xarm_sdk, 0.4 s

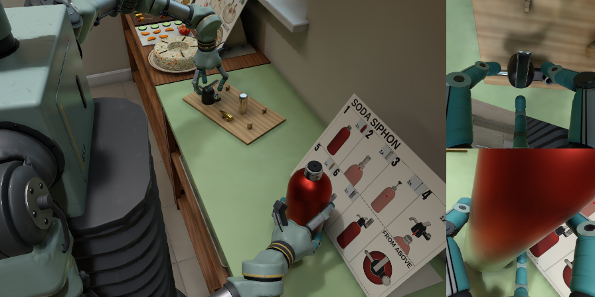R 548 3 100, 70 67 -25, 69 -72 0, 110, tips 0 -77 146, 47 30 148, -47 29 148. L 393 626 73, 0 -1 -100, 93 -38 0, 65, tips 0 41 146, 35 -20 147, -35 -20 147. Base. Camera 243 -505 850, 13 71 -69, 98 -18 0
right.set_servo_cartesian([547.6, 2.9, 100.3, -179.8, -75.8, 43.6])
right.set_gripper_position(655)
right.move_thumb(0.0, -76.7, 145.9)
right.move_index(47.5, 30.3, 148.2)
right.move_middle(-46.8, 29.5, 147.7)
left.set_servo_cartesian([393.0, 626.2, 73.3, -180.0, 0.4, 67.7])
left.set_gripper_position(389)
left.move_thumb(0.0, 40.8, 146.4)
left.move_index(34.9, -20.2, 146.9)
left.move_middle(-34.9, -20.4, 146.7)
base.move(0.0, 0.0, 0.0)

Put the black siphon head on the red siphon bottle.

right.set_servo_cartesian([547.6, 3.1, 100.8, -180.1, -76.2, 43.8])
right.set_gripper_position(562)
right.move_thumb(-1.0, -55.5, 149.8)
right.move_index(49.1, 15.6, 147.8)
right.move_middle(-45.2, 14.6, 146.6)
left.set_servo_cartesian([392.9, 626.3, 42.7, -180.1, 0.3, 67.7])
left.move_thumb(0.0, 40.1, 147.1)
left.move_index(35.4, -20.7, 146.8)
left.move_middle(-35.5, -20.3, 146.6)
base.move(0.1, 0.0, 0.0)
